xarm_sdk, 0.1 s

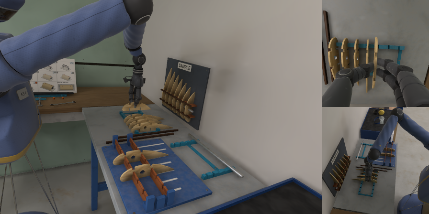R 669 183 124, -1 4 -100, -17 98 4, 0, tips 0 -12 176, 15 10 178, -15 10 178. Base. Camera 439 -945 497, 32 89 -32, 95 -30 11
arm.set_servo_cartesian([668.7, 182.7, 124.0, 177.4, 0.0, -170.4])
arm.set_gripper_position(0)
arm.move_thumb(0.0, -11.9, 175.7)
arm.move_index(15.2, 10.4, 177.8)
arm.move_middle(-15.2, 10.4, 177.9)
base.move(0.0, 0.0, 0.0)

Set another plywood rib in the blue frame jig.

arm.set_servo_cartesian([666.1, 140.0, 134.1, 177.5, -0.2, -170.4])
arm.move_thumb(0.0, 9.7, 165.0)
arm.move_index(15.2, -7.6, 169.9)
arm.move_middle(-15.2, -6.7, 169.6)
base.move(-0.1, 0.0, 0.0)
